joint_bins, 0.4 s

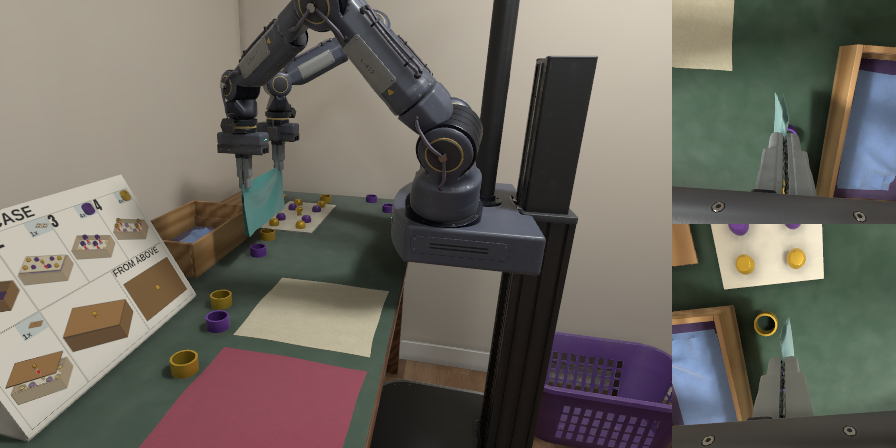R joints -6 45 14 84 -33 62 -54, 527 -102 222, 0 0 -100, -100 1 0, 2. L joints -8 43 8 85 -29 61 -60, 527 121 221, 0 1 -100, 100 0 0, 2. Torso joints 584. Base. Camera 72 1066 464, 22 -92 -32, -97 -24 2

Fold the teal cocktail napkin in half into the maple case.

128 126 128 130 128 127 129 0 128 126 128 130 128 127 129 0 128 206 144 128
